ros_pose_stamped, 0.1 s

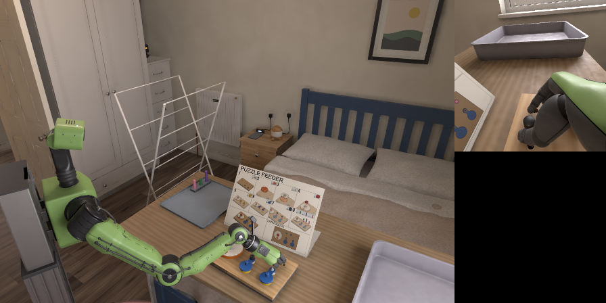R 701 -460 41, 59 14 -80, 23 -97 0, 18, tips 15 24 125, 16 70 126, 6 44 70, -10 40 65. Base. Camera 32 -1176 995, 47 77 -44, 85 -53 -2
pose: {position: {x: 0.7014, y: -0.4601, z: 0.0409}, orientation: {x: -0.942, y: -0.107, z: -0.317, w: 0.037}}
gripper: {position: 0.0183}
thumb: {thumb_x: 0.0153, thumb_y: 0.0237, thumb_z: 0.1248}
index: {index_x: 0.0156, index_y: 0.0700, index_z: 0.1256}
middle: {middle_x: 0.0063, middle_y: 0.0439, middle_z: 0.0700}
ring: {ring_x: -0.0097, ring_y: 0.0403, ring_z: 0.0652}
base: {forward: 0.0000, left: 0.0000, turn_left: 0.000}

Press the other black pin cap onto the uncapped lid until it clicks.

pose: {position: {x: 0.7017, y: -0.4604, z: 0.0458}, orientation: {x: -0.946, y: -0.114, z: -0.301, w: 0.037}}
gripper: {position: 0.0182}
thumb: {thumb_x: 0.0154, thumb_y: 0.0235, thumb_z: 0.1248}
index: {index_x: 0.0156, index_y: 0.0699, index_z: 0.1255}
middle: {middle_x: 0.0063, middle_y: 0.0440, middle_z: 0.0713}
ring: {ring_x: -0.0097, ring_y: 0.0403, ring_z: 0.0658}
